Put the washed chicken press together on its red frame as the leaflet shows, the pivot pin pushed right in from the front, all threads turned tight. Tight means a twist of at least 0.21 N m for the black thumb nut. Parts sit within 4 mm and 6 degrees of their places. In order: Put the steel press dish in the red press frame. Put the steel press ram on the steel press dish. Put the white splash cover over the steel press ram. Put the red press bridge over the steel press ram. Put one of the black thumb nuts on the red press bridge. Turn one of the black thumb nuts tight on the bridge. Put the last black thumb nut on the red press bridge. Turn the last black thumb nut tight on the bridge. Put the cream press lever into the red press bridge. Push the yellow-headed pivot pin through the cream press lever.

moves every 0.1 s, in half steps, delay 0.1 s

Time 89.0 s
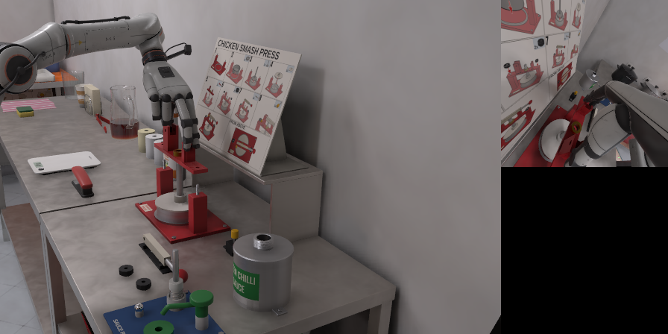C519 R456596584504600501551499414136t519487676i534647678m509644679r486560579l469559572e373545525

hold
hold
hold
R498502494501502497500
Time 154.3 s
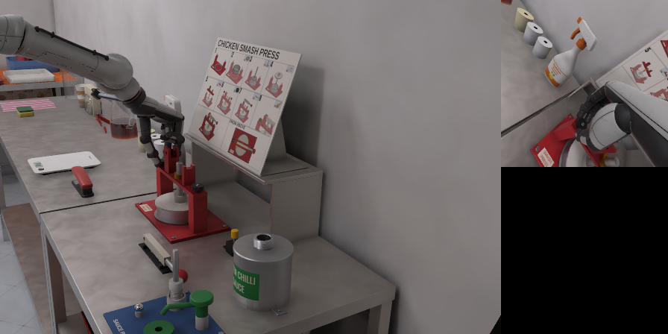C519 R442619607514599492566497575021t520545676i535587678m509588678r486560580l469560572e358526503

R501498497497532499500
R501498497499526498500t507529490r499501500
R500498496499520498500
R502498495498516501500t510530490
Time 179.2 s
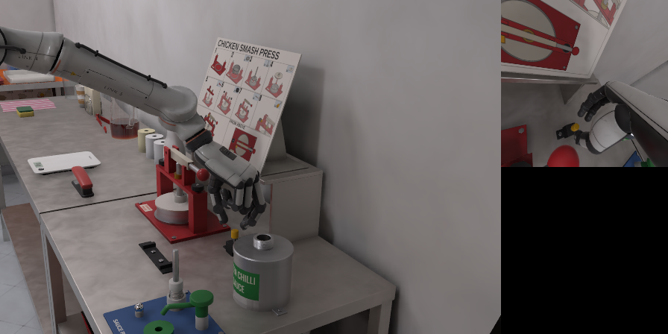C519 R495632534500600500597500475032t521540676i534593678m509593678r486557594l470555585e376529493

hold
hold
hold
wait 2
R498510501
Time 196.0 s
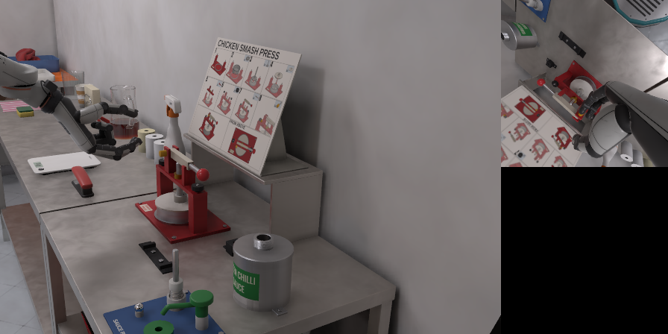C519 R426590581587501549508599485051t521531676i534602678m509602678r486557594l470556585e336518469

hold
hold
hold
hold
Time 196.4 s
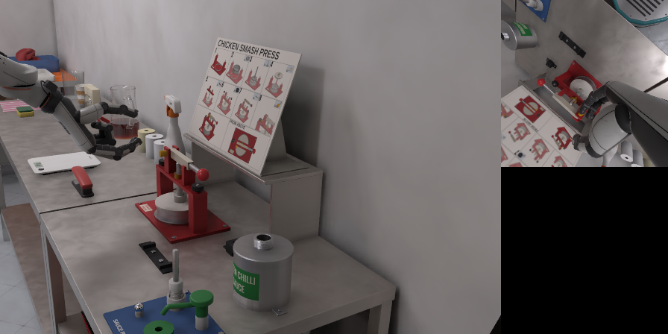C519 R426590581587501549508599485051t521531676i534602678m509602678r486557594l470556585e336518469

done
